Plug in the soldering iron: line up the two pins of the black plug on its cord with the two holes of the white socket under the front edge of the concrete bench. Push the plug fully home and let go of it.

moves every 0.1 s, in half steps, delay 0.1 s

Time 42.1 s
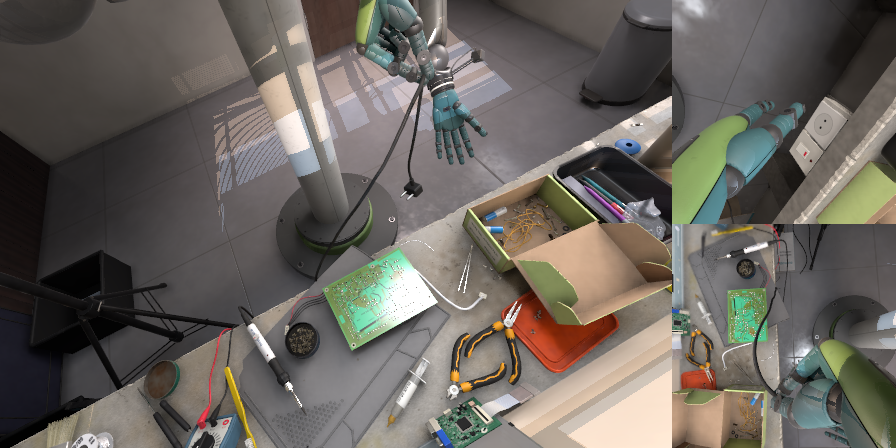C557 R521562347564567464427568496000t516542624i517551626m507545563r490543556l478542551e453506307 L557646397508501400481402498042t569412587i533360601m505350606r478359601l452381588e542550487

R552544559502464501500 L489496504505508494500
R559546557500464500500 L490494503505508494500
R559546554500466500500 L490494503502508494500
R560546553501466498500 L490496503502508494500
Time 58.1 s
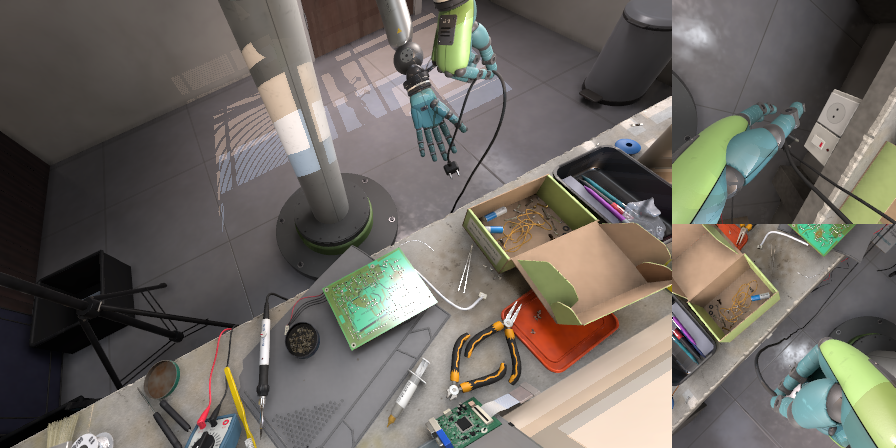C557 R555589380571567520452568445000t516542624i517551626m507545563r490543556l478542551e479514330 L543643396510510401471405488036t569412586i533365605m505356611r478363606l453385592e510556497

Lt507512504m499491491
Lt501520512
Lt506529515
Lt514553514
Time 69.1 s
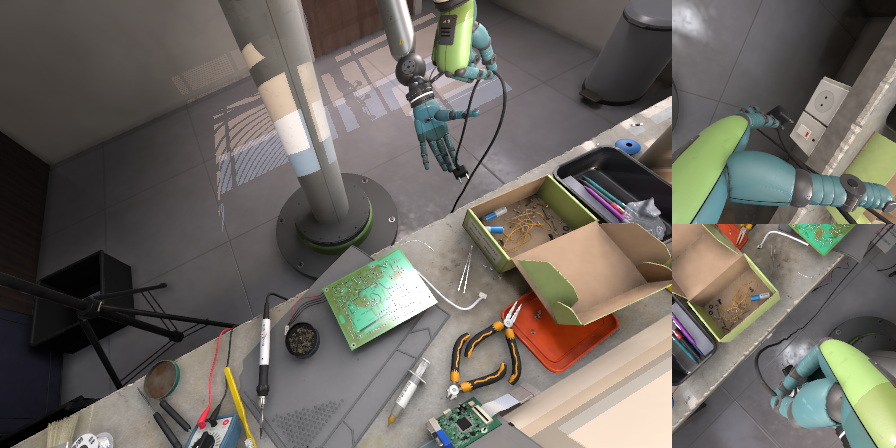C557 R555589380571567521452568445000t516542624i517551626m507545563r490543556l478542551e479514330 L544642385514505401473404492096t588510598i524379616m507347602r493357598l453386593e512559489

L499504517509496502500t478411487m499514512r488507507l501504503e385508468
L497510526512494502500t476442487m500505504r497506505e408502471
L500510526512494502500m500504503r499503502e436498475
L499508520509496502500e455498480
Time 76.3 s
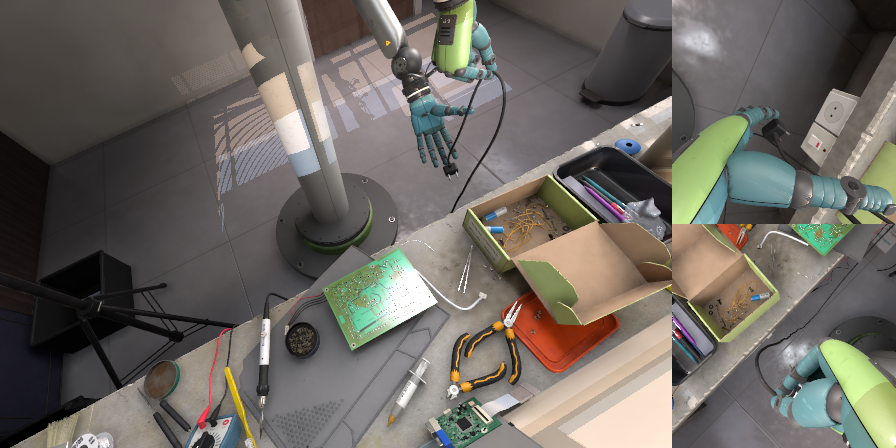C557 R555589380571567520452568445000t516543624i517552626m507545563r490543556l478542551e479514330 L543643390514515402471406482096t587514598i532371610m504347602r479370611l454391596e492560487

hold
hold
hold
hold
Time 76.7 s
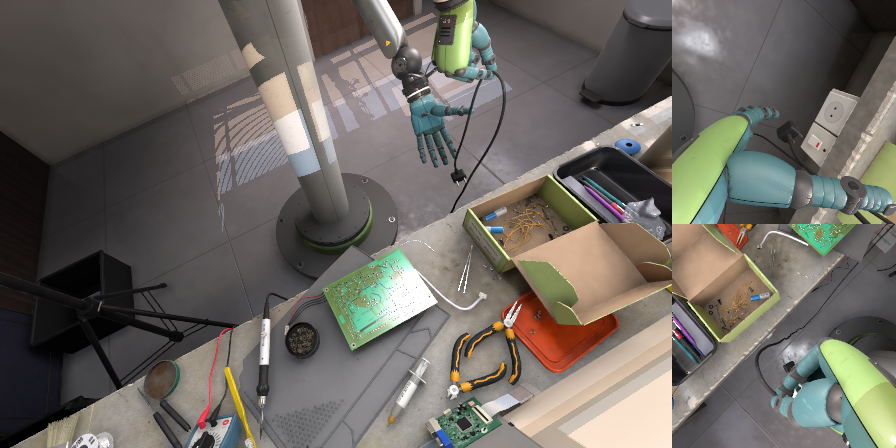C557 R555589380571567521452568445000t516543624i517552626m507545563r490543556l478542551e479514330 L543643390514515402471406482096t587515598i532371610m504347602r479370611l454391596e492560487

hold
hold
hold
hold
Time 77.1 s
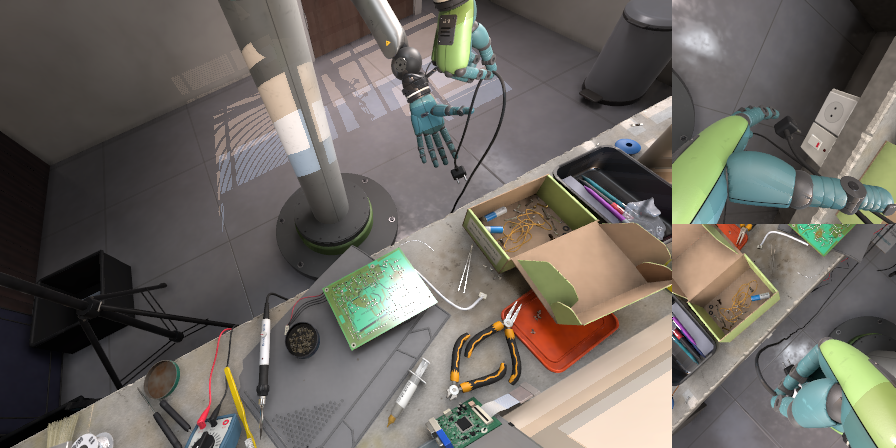C557 R555589380571567520452568445000t516543624i517552626m507545563r490543556l478542551e479514330 L543643390514515402471406482096t587515598i532371610m504347602r479370611l454391596e492560487

hold
hold
hold
hold
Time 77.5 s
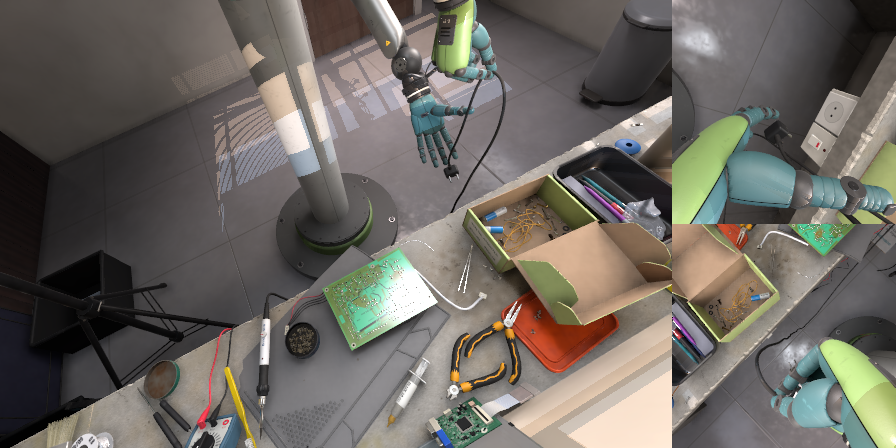C557 R555589380571567521452568445000t516543624i517552626m507545563r490543556l478542551e479514330 L543643390514515402471406482096t586514598i532371610m504347602r479370611l454391596e492560487

hold
hold
hold
hold
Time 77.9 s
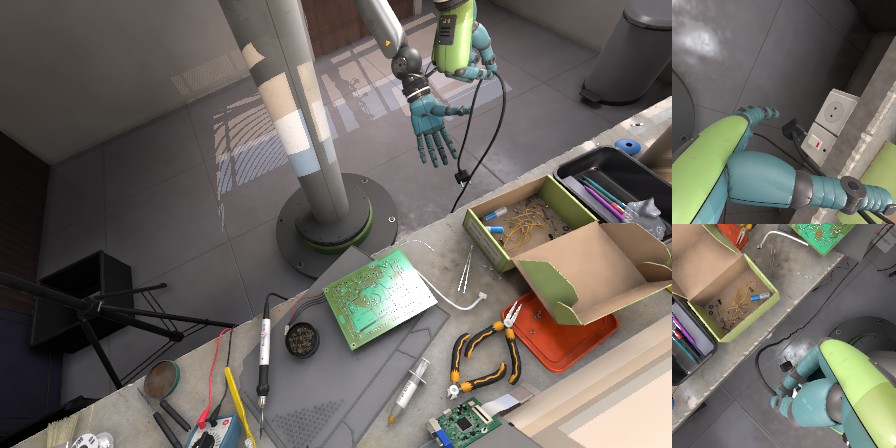C557 R555589380571567520452568445000t516543624i517552626m507545563r490543556l478542551e479514330 L543643390514515402471406482096t586514598i532371610m504347602r479370611l454391596e492560487

hold
hold
hold
hold
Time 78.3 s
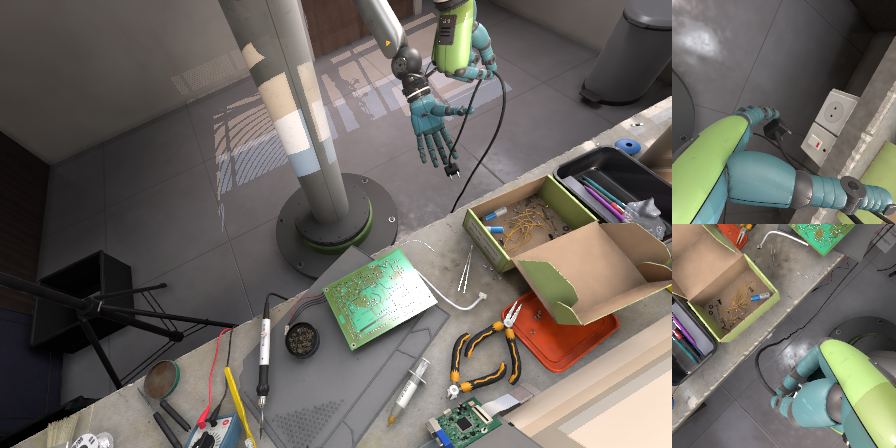C557 R555589380571567520452568445000t516543624i517552626m507545563r490543556l478542551e479514330 L543643390514515402471406482096t586514598i532371610m504347602r479370611l454391596e492560487

hold
hold
hold
hold
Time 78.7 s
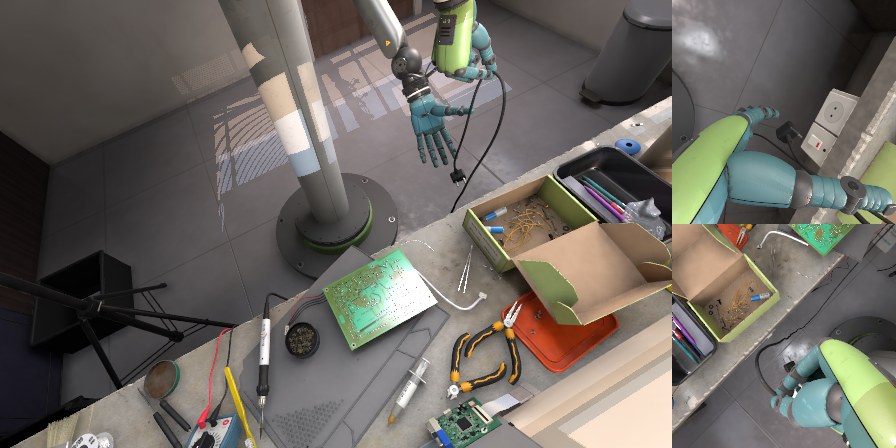C557 R555589380571567520452568445000t516543624i517552626m507545563r490543556l478542551e479514330 L543643390514515402471406482096t586514598i532371610m504347602r479370611l454391596e492560487

hold
hold
hold
hold
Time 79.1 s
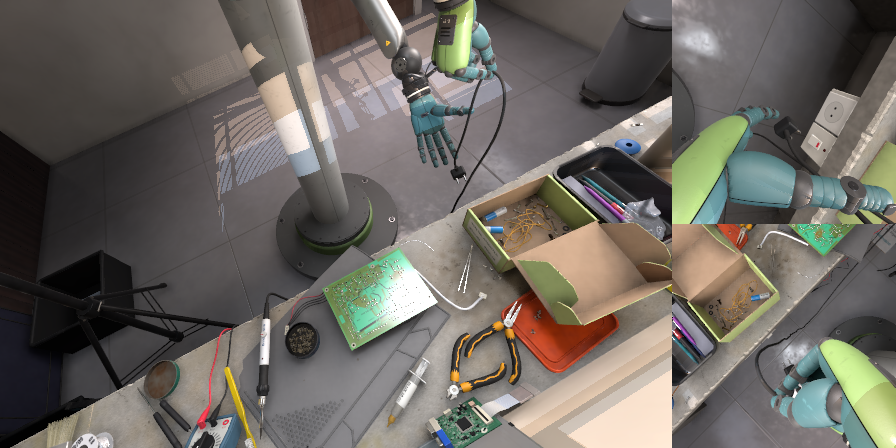C557 R555589380571567520452568445000t516543624i517552626m507545563r490543556l478542551e479514330 L543643390514515402471406482096t586514598i532371610m504347602r479370611l454391596e492560487

hold
hold
hold
hold
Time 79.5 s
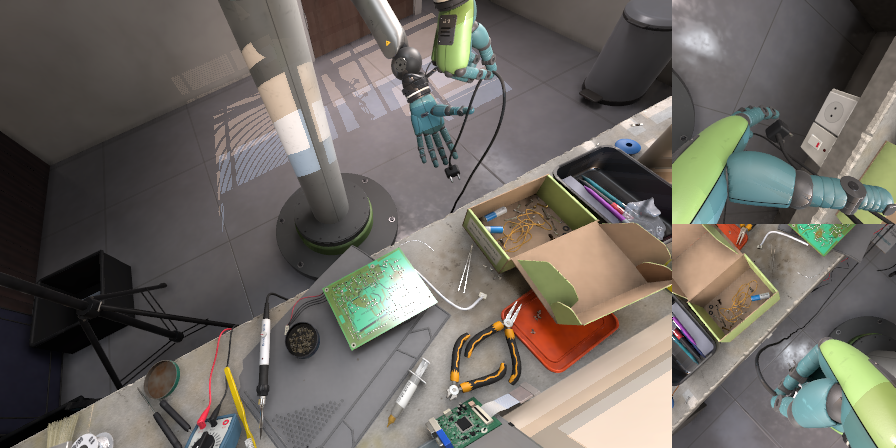C557 R555589380571567521452568445000t516543624i517552626m507545563r490543556l478542551e479514330 L543643390514515402471406482096t586514598i532371610m504347602r479370611l454391596e492560487

hold
hold
hold
hold
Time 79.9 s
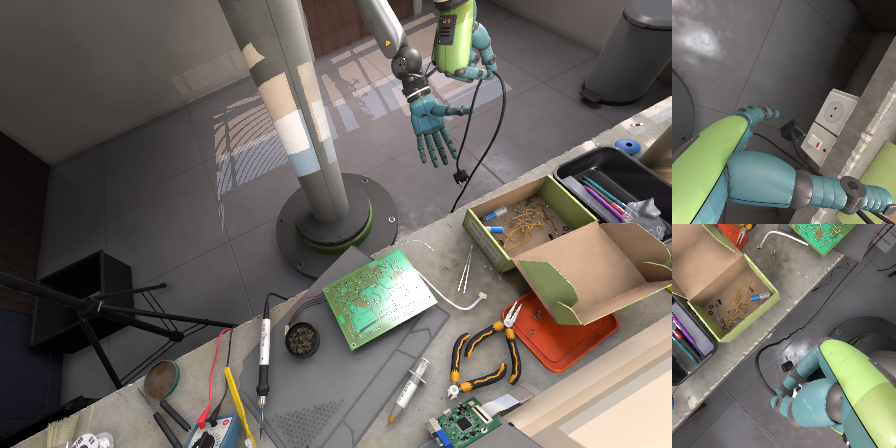C557 R555589380571567520452568445000t516543624i517552626m507545563r490543556l478542551e479514330 L543643390514515402471406482096t586514598i532371610m504347602r479370611l454391596e492560487

hold
hold
hold
hold
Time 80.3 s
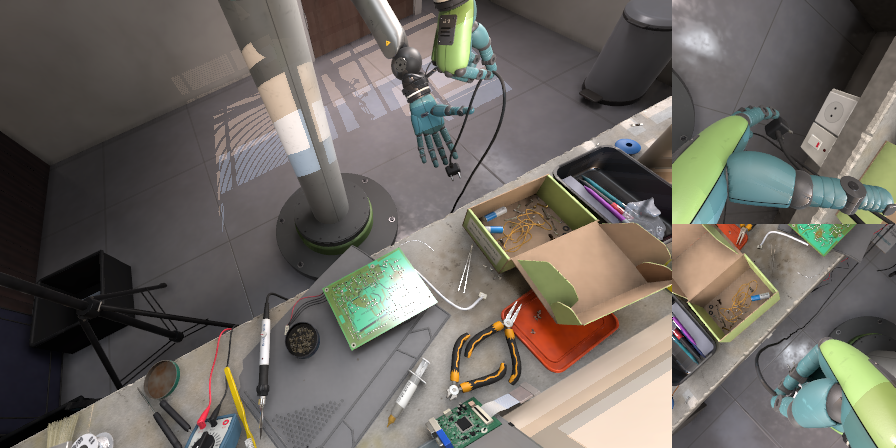C557 R555589380571567520452568445000t516543624i517552626m507545563r490543556l478542551e479514330 L543643390514515402471406482096t586514598i532371610m504347602r479370611l454391596e492560487

hold
hold
hold
hold
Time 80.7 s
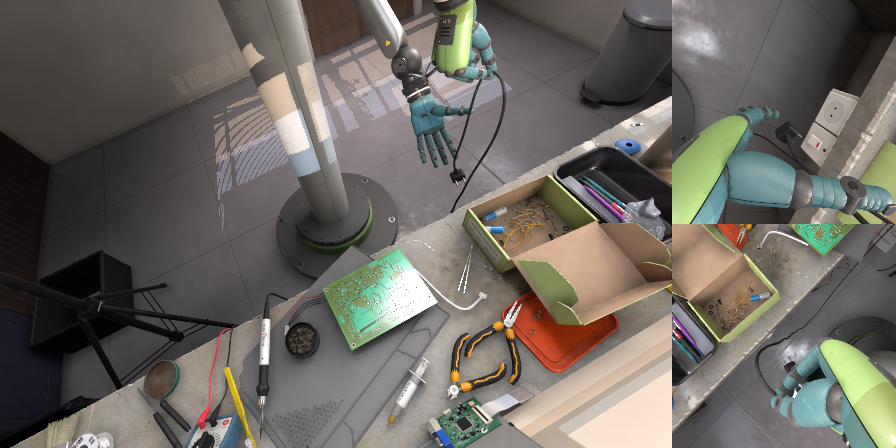C557 R555589380571567521452568445000t516543624i517552626m507545563r490543556l478542551e479514330 L543643390514515402471406482096t586514598i532371610m504347602r479370611l454391596e492560487

hold
hold
hold
hold
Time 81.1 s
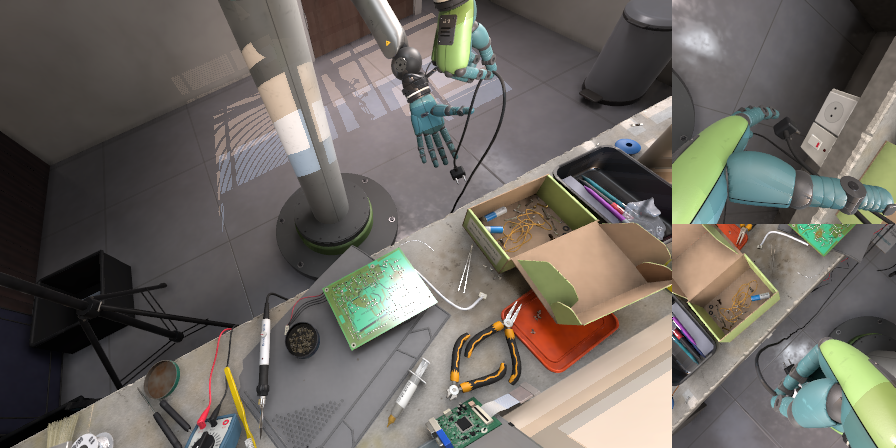C557 R555589380571567520452568445000t516543624i517552626m507545563r490543556l478542551e479514330 L543643390514515402471406482096t586514598i532371610m504347602r479370611l454391596e492560487

hold
hold
hold
hold
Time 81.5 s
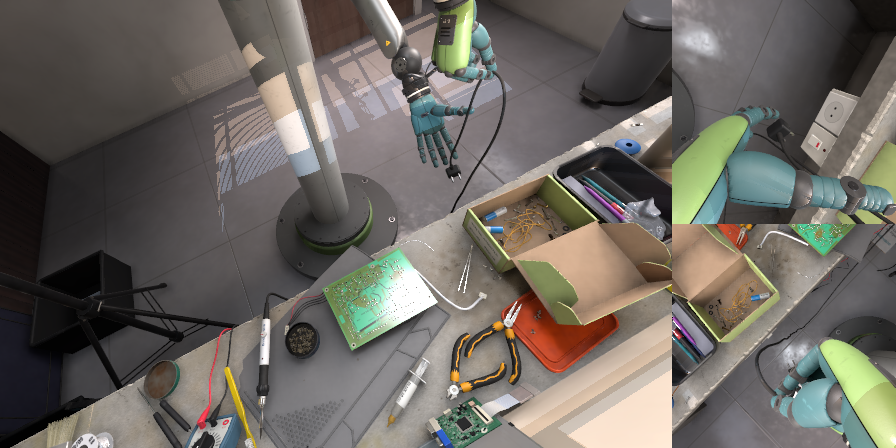C557 R555589380571567521452568445000t516543624i517552626m507545563r490543556l478542551e479514330 L543643390514515402471406482096t586514598i532371610m504347602r479370611l454391596e492560487

hold
hold
hold
hold
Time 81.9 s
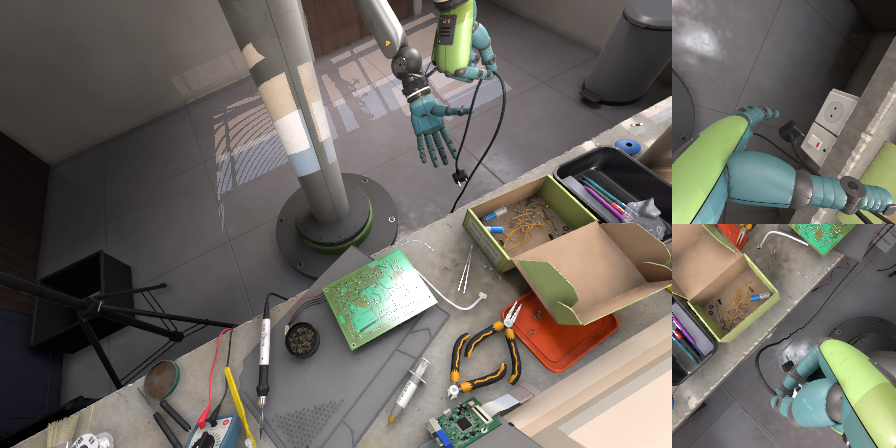C557 R555589380571567520452568445000t516543624i517552626m507545563r490543556l478542551e479514330 L543643390514515402471406482096t586514598i532371610m504347602r479370611l454391596e492560487

hold
hold
hold
hold
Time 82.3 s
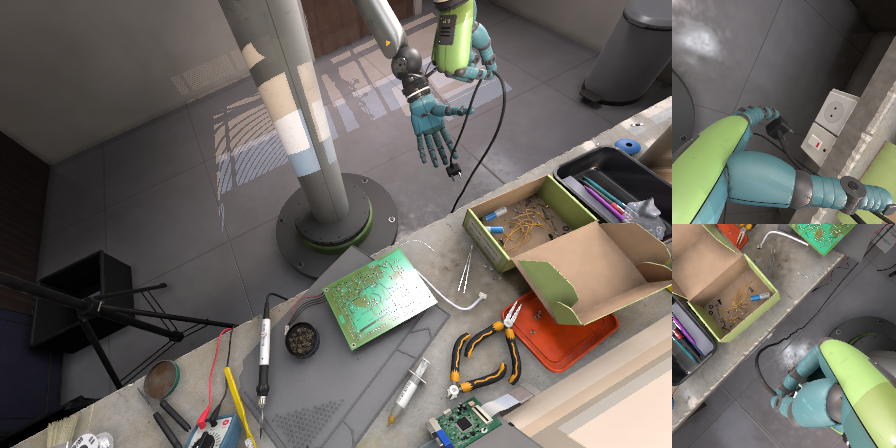C557 R555589380571567521452568445000t516543624i517552626m507545563r490543556l478542551e479514330 L543643390514515402471406482096t586514598i532371610m504347602r479370611l454391596e492560487

hold
hold
hold
hold
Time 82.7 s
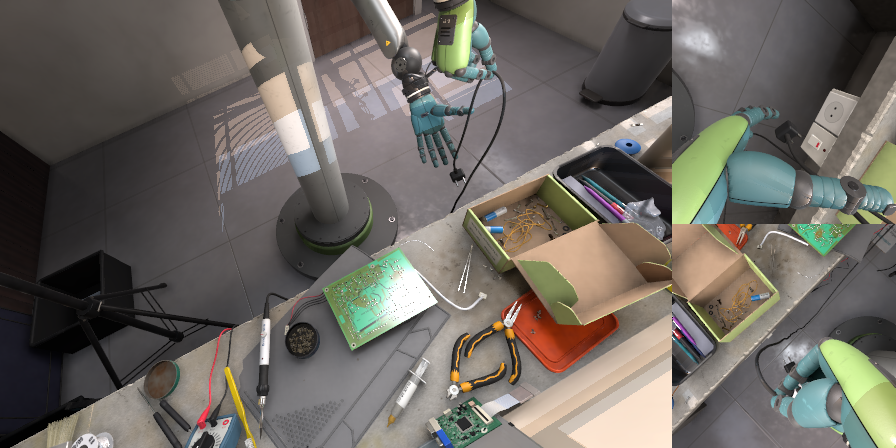C557 R555589380571567520452568445000t516543624i517552626m507545563r490543556l478542551e479514330 L543643390514515402471406482096t586514598i532371610m504347602r479370611l454391596e492560487

hold
hold
hold
hold
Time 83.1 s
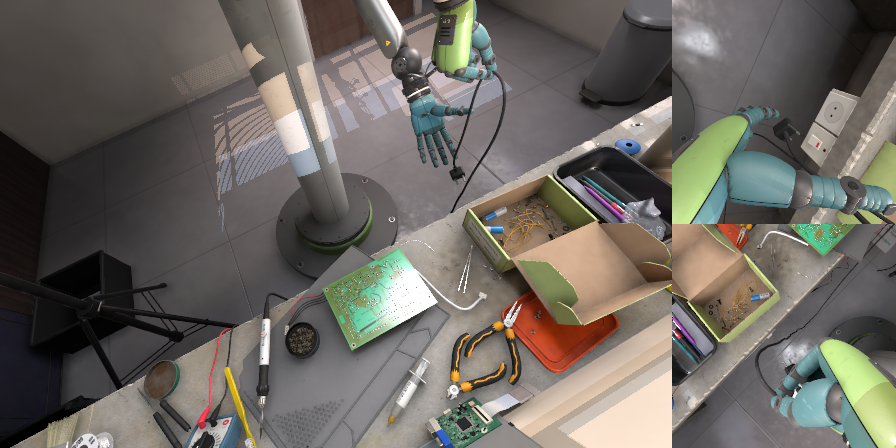C557 R555589380571567520452568445000t516543624i517552626m507545563r490543556l478542551e479514330 L543643390514515402471406482096t586514598i532371610m504347602r479370611l454391596e492560487

hold
hold
hold
hold
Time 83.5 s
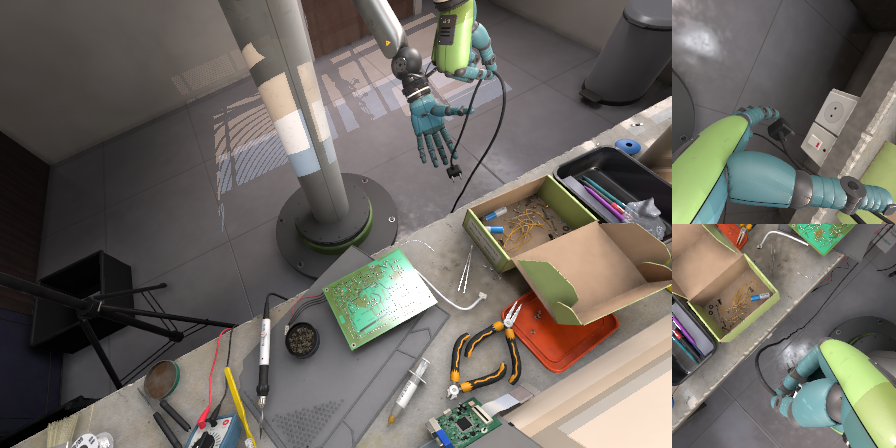C557 R555589380571567521452568445000t516543624i517552626m507545563r490543556l478542551e479514330 L543643390514515402471406482096t586514598i532371610m504347602r479370611l454391596e492560487

hold
hold
hold
hold
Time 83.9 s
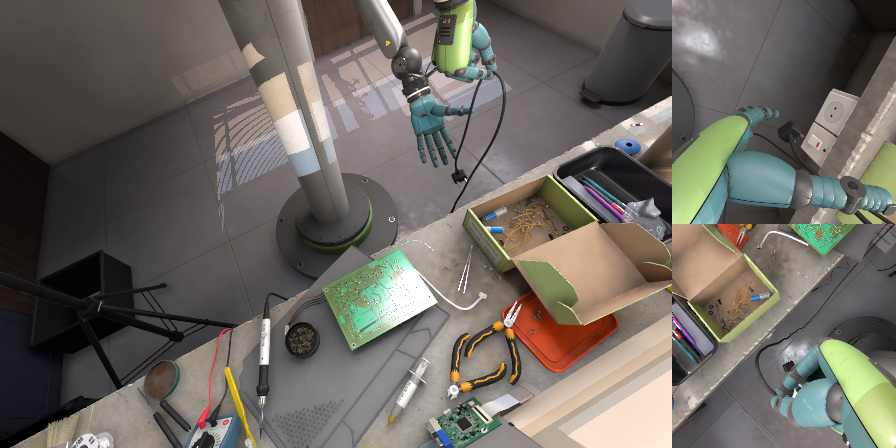C557 R555589380571567520452568445000t516543624i517552626m507545563r490543556l478542551e479514330 L543643390514515402471406482096t586514598i532371610m504347602r479370611l454391596e492560487

hold
hold
hold
hold
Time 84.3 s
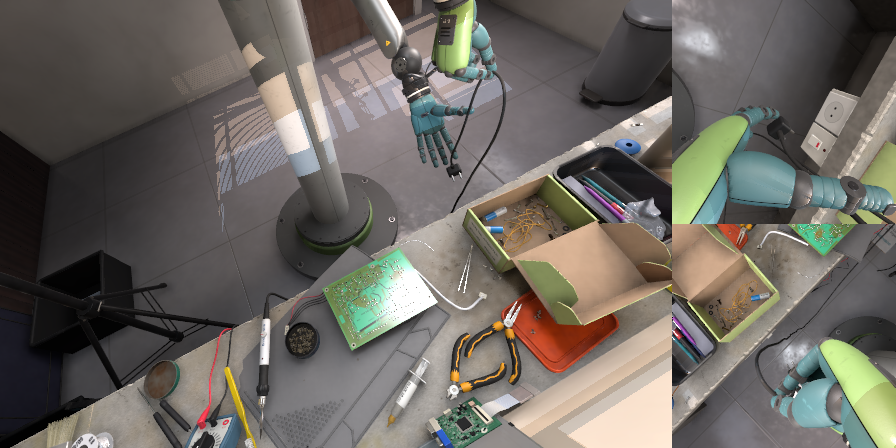C557 R555589380571567520452568445000t516543624i517552626m507545563r490543556l478542551e479514330 L543643390514515402471406482096t586514598i532371610m504347602r479370611l454391596e492560487

hold
hold
hold
hold
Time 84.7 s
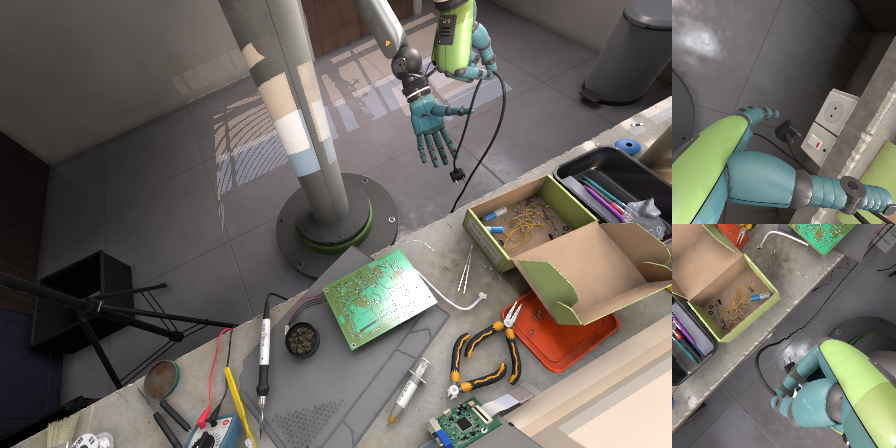C557 R555589380571567520452568445000t516543624i517552626m507545563r490543556l478542551e479514330 L543643390514515402471406482096t586514598i532371610m504347602r479370611l454391596e492560487

hold
hold
hold
hold
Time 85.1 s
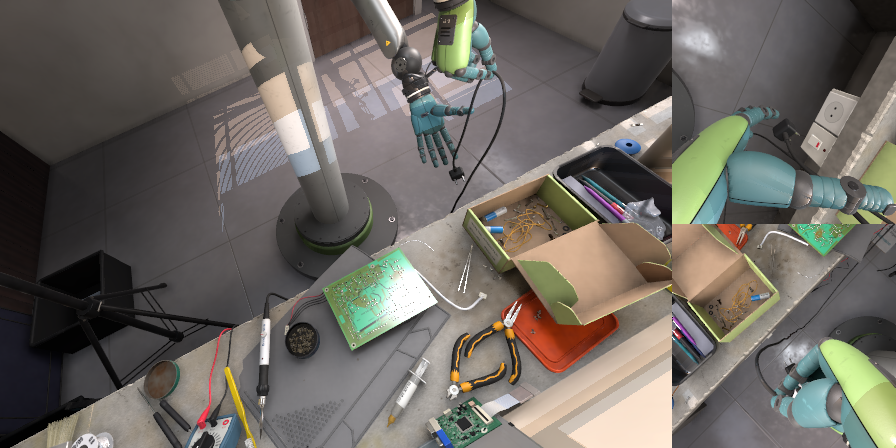C557 R555589380571567520452568445000t516543624i517552626m507545563r490543556l478542551e479514330 L543643390514515402471406482096t586514598i532371610m504347602r479370611l454391596e492560487

hold
hold
hold
hold
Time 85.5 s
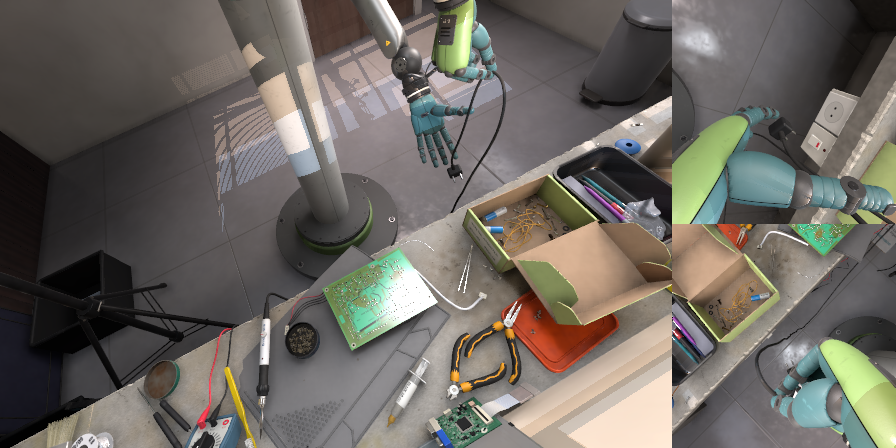C557 R555589380571567521452568445000t516543624i517552626m507545563r490543556l478542551e479514330 L543643390514515402471406482096t586514598i532371610m504347602r479370611l454391596e492560487

hold
hold
hold
hold
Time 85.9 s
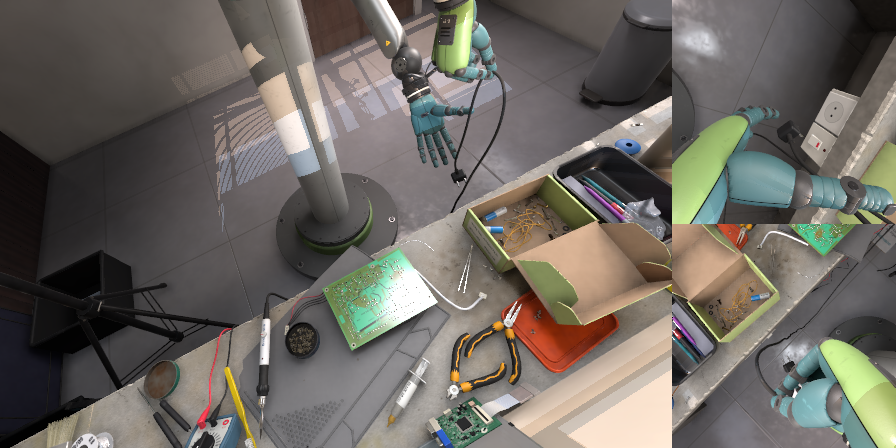C557 R555589380571567520452568445000t516543624i517552626m507545563r490543556l478542551e479514330 L543643390514515402471406482096t586514598i532371610m504347602r479370611l454391596e492560487

hold
hold
hold
hold
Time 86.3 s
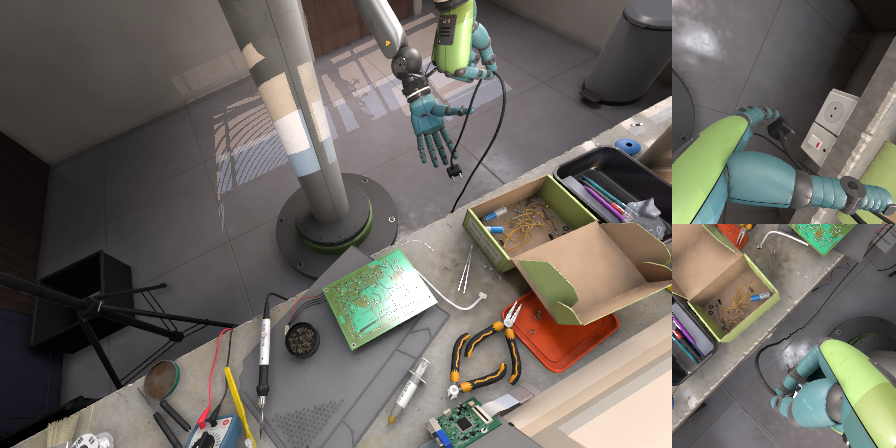C557 R555589380571567521452568445000t516543624i517552626m507545563r490543556l478542551e479514330 L543643390514515402471406482096t586514598i532371610m504347602r479370611l454391596e492560487

hold
hold
hold
hold
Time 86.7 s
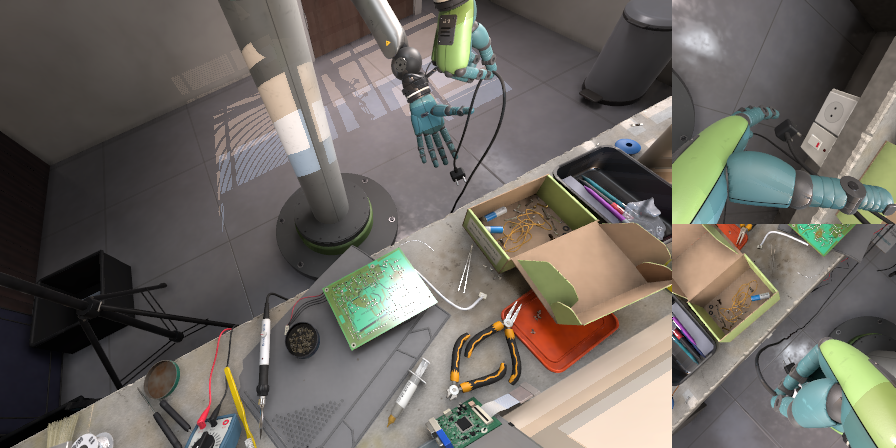C557 R555589380571567520452568445000t516543624i517552626m507545563r490543556l478542551e479514330 L543643390514515402471406482096t586514598i532371610m504347602r479370611l454391596e492560487

hold
hold
hold
hold
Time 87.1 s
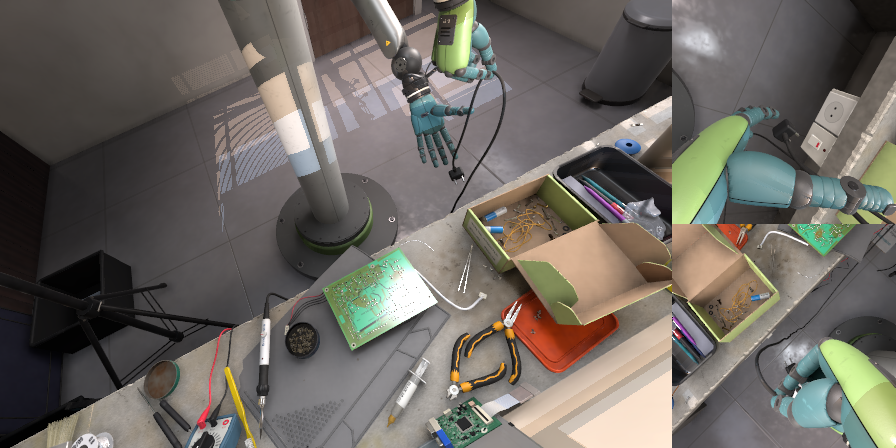C557 R555589380571567520452568445000t516543624i517552626m507545563r490543556l478542551e479514330 L543643390514515402471406482096t586514598i532371610m504347602r479370611l454391596e492560487

hold
hold
hold
hold
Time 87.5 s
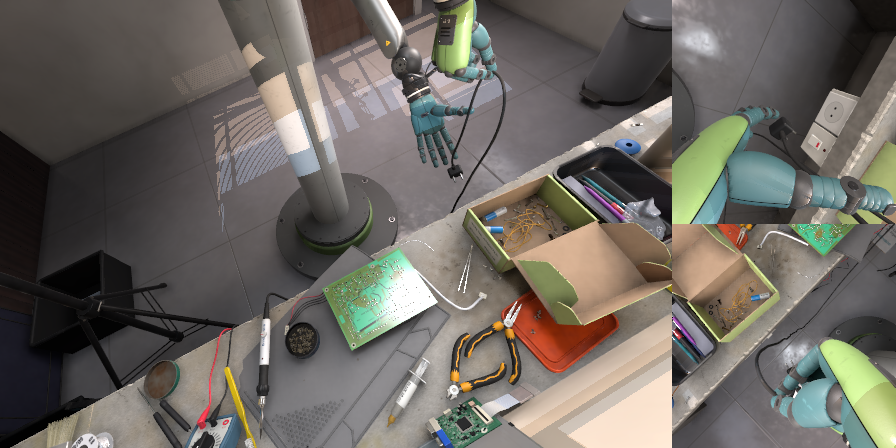C557 R555589380571567521452568445000t516543624i517552626m507545563r490543556l478542551e479514330 L543643390514515402471406482096t586514598i532371610m504347602r479370611l454391596e492560487

hold
hold
hold
hold
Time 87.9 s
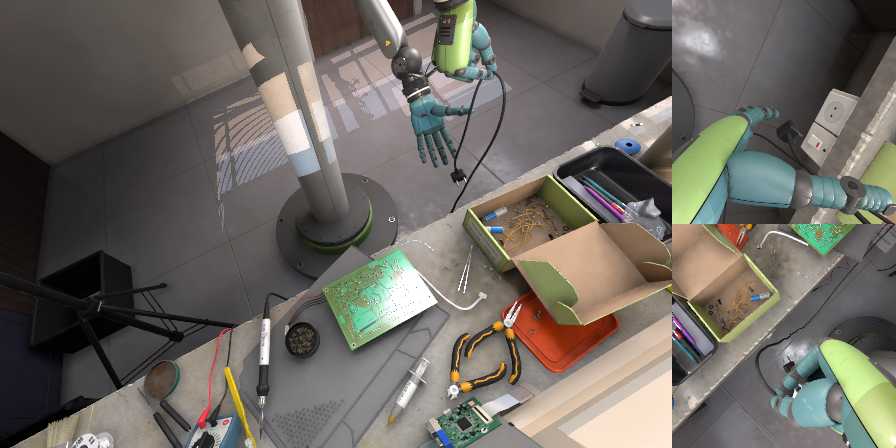C557 R555589380571567520452568445000t516543624i517552626m507545563r490543556l478542551e479514330 L543643390514515402471406482096t586514598i532371610m504347602r479370611l454391596e492560487

hold
hold
hold
hold
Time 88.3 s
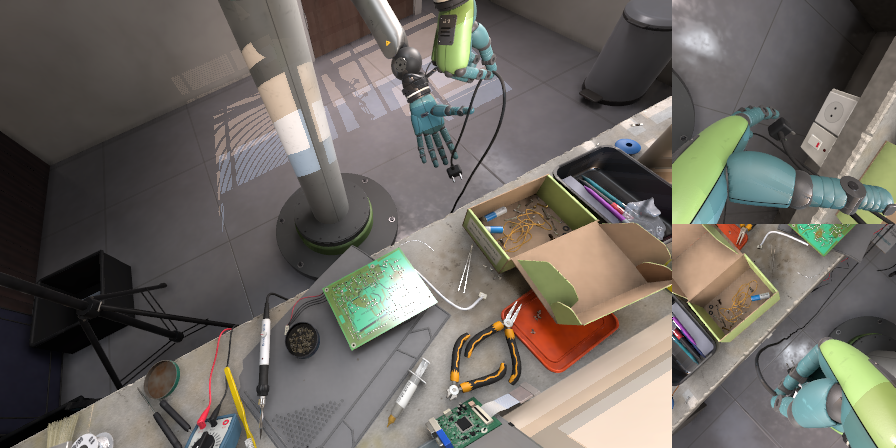C557 R555589380571567520452568445000t516543624i517552626m507545563r490543556l478542551e479514330 L543643390514515402471406482096t586514598i532371610m504347602r479370611l454391596e492560487

hold
hold
hold
hold
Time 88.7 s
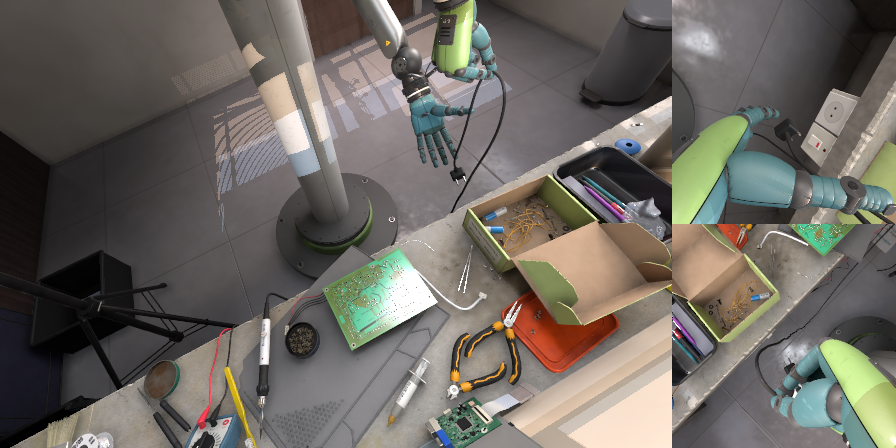C557 R555589380571567520452568445000t516543624i517552626m507545563r490543556l478542551e479514330 L543643390514515402471406482096t586514598i532371610m504347602r479370611l454391596e492560487

hold
hold
hold
hold
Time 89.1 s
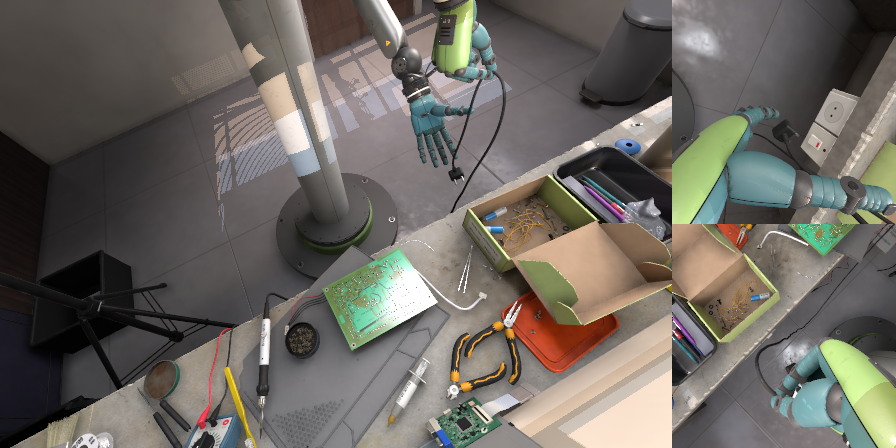C557 R555589380571567520452568445000t516543624i517552626m507545563r490543556l478542551e479514330 L543643390514515402471406482096t586514598i532371610m504347602r479370611l454391596e492560487

hold
hold
hold
hold
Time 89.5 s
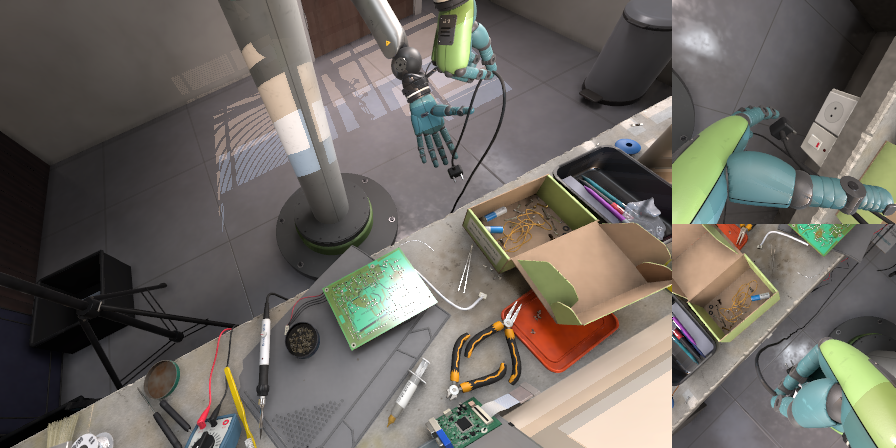C557 R555589380571567521452568445000t516543624i517552626m507545563r490543556l478542551e479514330 L543643390514515402471406482096t586514598i532371610m504347602r479370611l454391596e492560487

L501500498
L507502495
L513506490500500497500
L518508484
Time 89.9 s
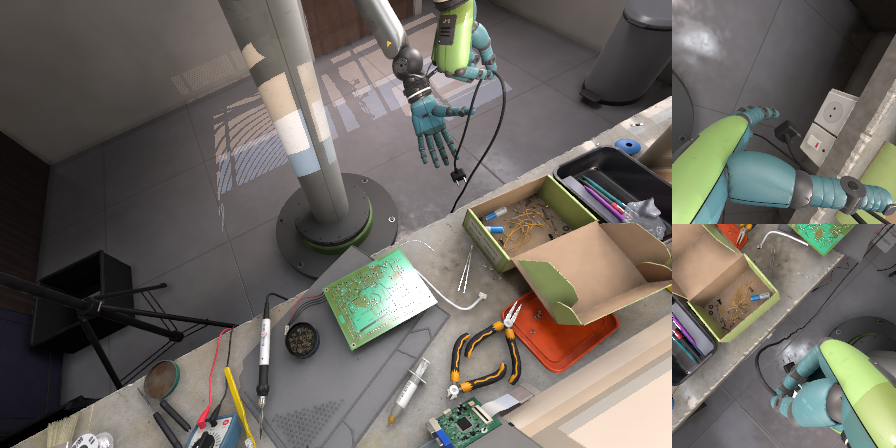C557 R555589380571567520452568445000t516543624i517552626m507545563r490543556l478542551e479514330 L544643389514515402471406482096t586514598i532371610m504347602r479370611l454391596e493561486

L517508478500502497500
L513504480
L506502487
hold
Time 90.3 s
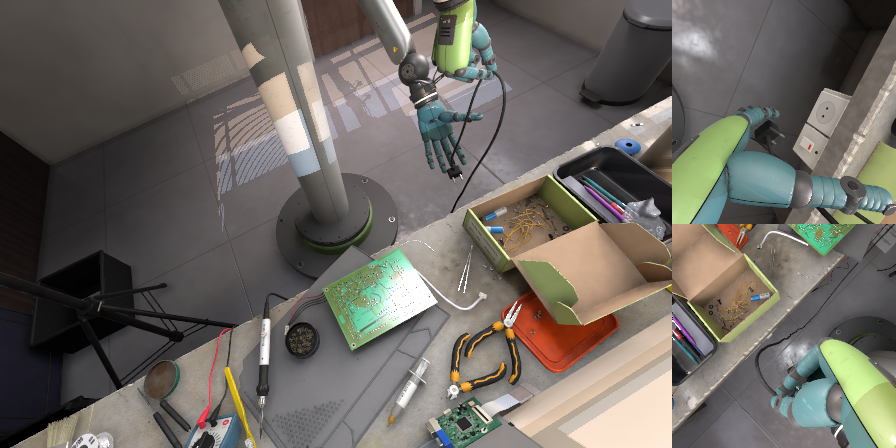C557 R555589380571567520452568445000t516543624i517552626m507545563r490543556l478542551e479514330 L547645385514514402469407482096t586514598i532371610m504347602r479370611l454391596e497562483

L500500497
hold
hold
hold
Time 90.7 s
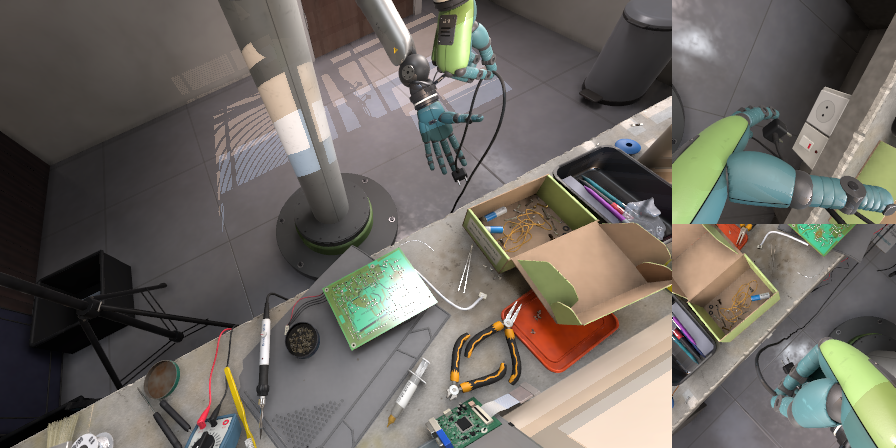C557 R555589380571567521452568445000t516543624i517552626m507545563r490543556l478542551e479514330 L547645384514514402469407482096t586514598i532371610m504347602r479370611l454391596e497562482

hold
hold
hold
hold
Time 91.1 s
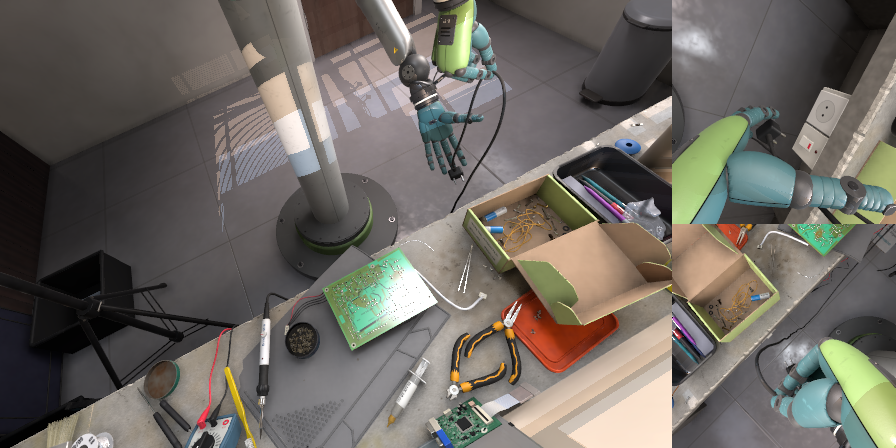C557 R555589380571567521452568445000t516543624i517552626m507545563r490543556l478542551e479514330 L547645384514514402469407482096t586514598i532371610m504347602r479370611l454391596e497562482

hold
hold
hold
hold
